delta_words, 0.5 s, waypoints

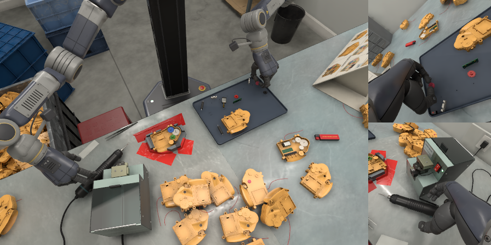R -337 655 236, 12 95 28, 73 10 -68, 60, tips 15 10 124, 23 84 125, 6 85 125, -10 40 66, -21 39 60. L 267 702 592, 1 100 -1, -53 1 85, 2, tips 18 -34 106, 19 -57 108, 6 -45 64, -10 -42 58, -22 -41 53. Base. Camera 738, -4 86 51, 100 4 0

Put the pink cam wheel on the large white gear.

R down 1 near 1 open 1t500500500i500501500m500500500r500500500l500500500 L left 157 up 6 near 97 cw 19 close 2t500496498i501503498m500500500r500500500l501501501 B500500500
